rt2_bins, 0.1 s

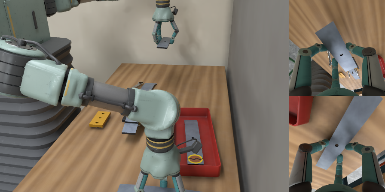R 611 -335 863, 0 4 -100, 4 -100 -4, 46, tips 0 -32 147, 19 23 143, -21 23 143. L 503 403 1040, 1 0 -100, 100 0 1, 49, tips 0 34 148, 27 -20 145, -22 -20 144. Base. Camera 698 -824 1368, -21 87 -44, 98 21 -4

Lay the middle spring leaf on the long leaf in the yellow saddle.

0 128 128 135 128 128 128 200 128 128 128 126 130 128 129 129 128 128 128 128 128 128 128 195 128 128 128 128 128 128 128 128 128 128 128 128
